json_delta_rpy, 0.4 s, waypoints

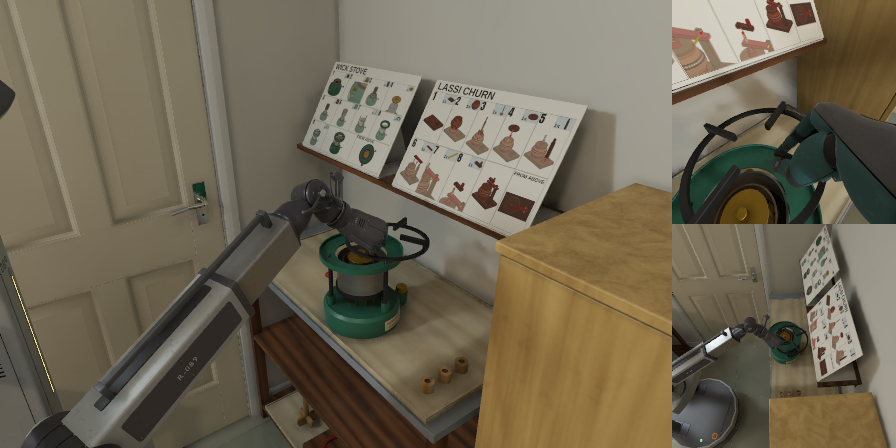R 702 351 286, 41 49 -77, 71 -71 -7, 0, tips 16 42 122, 16 59 122, 7 33 70, -8 29 64, -17 31 56. Base. Camera 268 -630 845, 29 86 -43, 94 -33 -3

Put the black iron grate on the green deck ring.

{"arm": {"position": {"x": -45.8, "y": 42.7, "z": -0.3}, "rotation": {"roll": 1.4, "pitch": -1.7, "yaw": 2.1}, "thumb": {"thumb_x": 3.9, "thumb_y": 29.6, "thumb_z": -17.1}, "index": {"index_x": 4.9, "index_y": -28.1, "index_z": -12.1}, "middle": {"middle_x": 0.0, "middle_y": -0.2, "middle_z": -0.6}, "ring": {"ring_x": -0.3, "ring_y": 0.3, "ring_z": -1.5}, "little": {"little_x": 0.5, "little_y": -0.5, "little_z": 1.6}}}
